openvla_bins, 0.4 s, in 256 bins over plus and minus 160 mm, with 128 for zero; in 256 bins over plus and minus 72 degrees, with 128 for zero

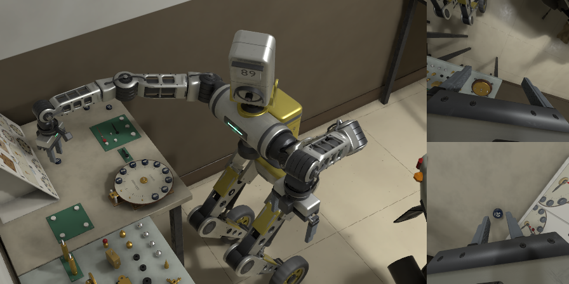R -556 46 1981, -1 71 71, -30 67 -68, 35. L 198 202 1410, -1 71 70, 62 55 -55, 110. Base. Camera 1469, 1 -71 -70

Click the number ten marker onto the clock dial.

128 140 140 128 128 128 81 128 128 128 128 128 128 255 128 128 128
